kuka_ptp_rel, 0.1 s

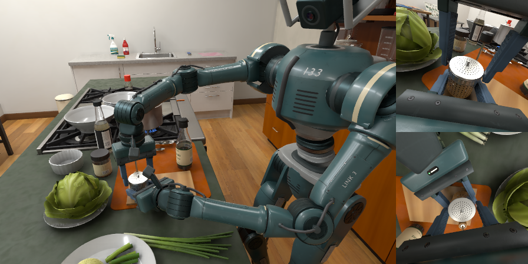R joints 85 12 -90 58 86 -87 128, 579 -77 74, 0 -1 -100, 99 13 0, 64. L joints 35 6 -36 69 -101 43 -58, 580 -81 33, 37 -87 -31, -92 -39 1, 54. Torso joints 466. Base. Camera 628 543 513, -33 -84 -44, -93 37 -1

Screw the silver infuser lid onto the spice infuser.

R: PTP_REL {A1 -0.08, A2 0.23, A3 -0.03, A4 0.42, A5 -0.20, A6 0.29, A7 0.22}
R: GRIP(74.4)
L: GRIP(40.0)
